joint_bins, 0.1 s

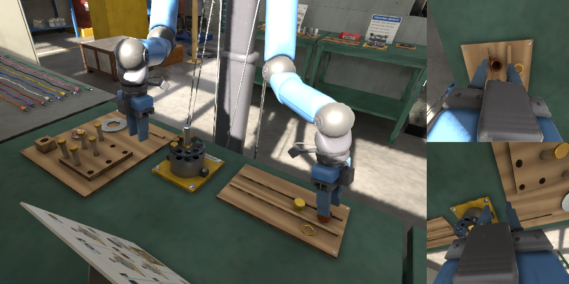R joints -30 26 77 -1 -101 37, 532 39 116, 4 0 -100, -12 -99 -1, 34. L joints 43 12 85 -8 -85 33, 412 564 50, 6 25 -97, 97 -25 0, 44. Torso joints 807. Base. Camera 956 550 516, -71 -43 -55, -55 83 5

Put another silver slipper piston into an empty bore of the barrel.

137 128 127 128 128 123 92 128 128 128 128 128 128 122 128 128 128 128
